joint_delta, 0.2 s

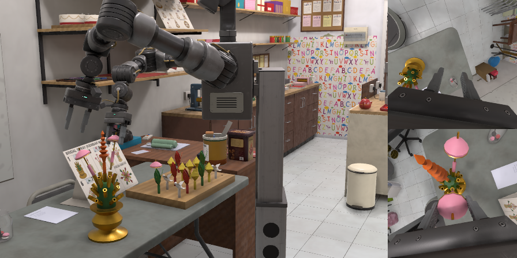R joints 92 16 -103 102 -56 -4 114, 513 -7 370, 9 36 -93, 88 -47 -9, 62. L joints 124 40 -124 116 -73 0 102, 535 344 496, 28 16 -95, 81 50 32, 41. Torso joints 931. Base. Camera -47 1760 769, 13 -97 -19, -99 -13 -2

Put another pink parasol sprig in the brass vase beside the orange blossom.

R494496498494503496496490 B500500500
